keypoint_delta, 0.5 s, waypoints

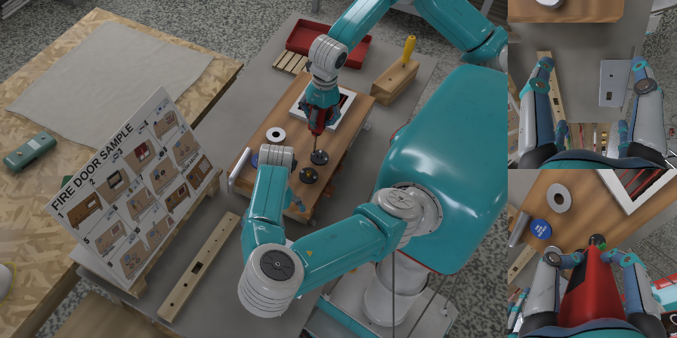R 161 959 874, -1 100 -2, 89 0 -47, 35, tips 0 -24 122, 24 0 122, 0 24 122, -24 0 122. L 40 1026 621, 0 100 0, 96 0 26, 126, tips 0 73 123, 73 0 123, 0 -73 123, -73 0 123. Base. Camera 1229, -1 80 60, 100 1 0

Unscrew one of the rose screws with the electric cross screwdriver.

R499510500517501493490500507t500530480i458501466m500458466r542500467 L500500500t500500500i500500499m500500500r500500500 B500500500
